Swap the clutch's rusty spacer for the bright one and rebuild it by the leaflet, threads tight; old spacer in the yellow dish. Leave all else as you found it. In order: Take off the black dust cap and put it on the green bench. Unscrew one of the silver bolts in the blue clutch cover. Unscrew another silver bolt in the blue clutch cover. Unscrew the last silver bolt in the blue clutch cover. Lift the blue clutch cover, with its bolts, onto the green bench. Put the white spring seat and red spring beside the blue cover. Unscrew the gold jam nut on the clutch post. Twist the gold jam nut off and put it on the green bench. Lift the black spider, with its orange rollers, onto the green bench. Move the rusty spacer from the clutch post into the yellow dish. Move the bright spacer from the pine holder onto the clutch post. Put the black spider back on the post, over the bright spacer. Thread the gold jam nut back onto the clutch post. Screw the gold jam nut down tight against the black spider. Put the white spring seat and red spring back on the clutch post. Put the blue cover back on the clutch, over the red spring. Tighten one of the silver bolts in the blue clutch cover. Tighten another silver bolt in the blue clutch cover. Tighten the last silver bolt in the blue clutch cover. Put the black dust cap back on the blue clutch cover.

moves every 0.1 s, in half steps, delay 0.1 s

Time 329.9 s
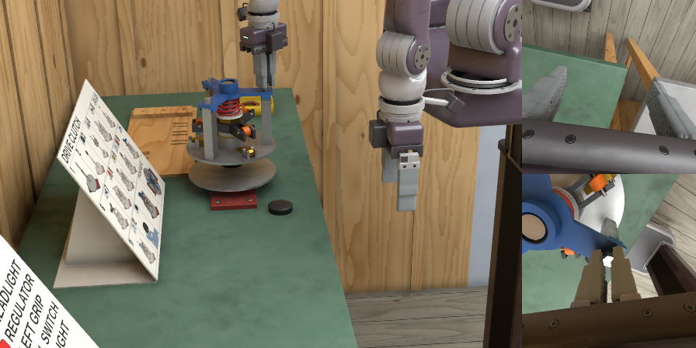C524 R496656700500600500581500559012e532539698 L550655560500600500510500400094e561530572

R502500501500604500500
R502500501500616500500
R502500501500616500500
R502500501501616498500
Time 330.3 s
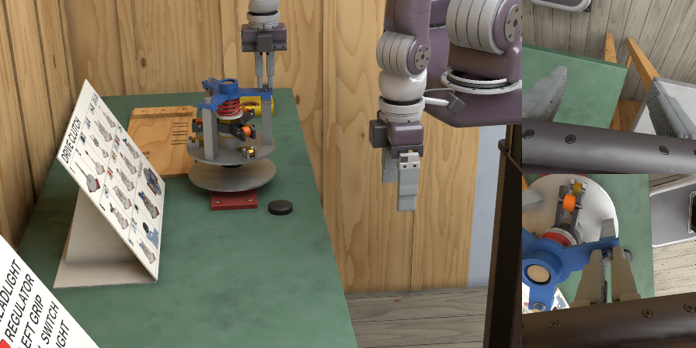C524 R496656700499600499600501492012e532539698 L550655560500600500510500400094e561530572

R502500501501618498500
R504500502501618498500
R504500502500618500500
R502500501500618500500
